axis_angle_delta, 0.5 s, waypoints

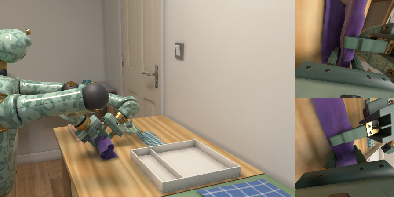R 518 -48 49, 65 12 -75, 76 0 65, 50. L 513 -7 43, -74 -10 -66, -67 0 74, 37. Base. Camera 189 -1307 521, 39 90 -21, 92 -40 -1

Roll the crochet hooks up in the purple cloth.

right position: -0.1 0.0 -0.1; gripper: 4.5
left position: 0.4 0.1 0.3; rotation: 0.59 -0.81 0.03 0.4; gripper: 4.0
base: 0.0 0.0 0.0
